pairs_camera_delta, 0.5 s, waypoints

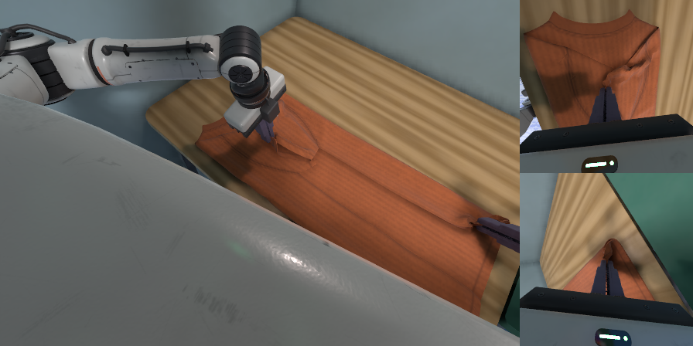R 457 106 490, -5 -21 98, 0 98 21, 4. L 18 -93 601, 18 31 93, 62 -78 14, 3. Base. Head 29 60. Camera 1309, 0 -50 -87

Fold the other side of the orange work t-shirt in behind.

R: position x=+1 y=+0 z=+0 rotation rx=-0.1 ry=-0.1 rz=-0.5 grip=-4 | L: position x=+2 y=-5 z=-9 rotation rx=+3.0 ry=+0.1 rz=+2.0 grip=-3 | base forward=+0 left=+0 turn_left=+0.0
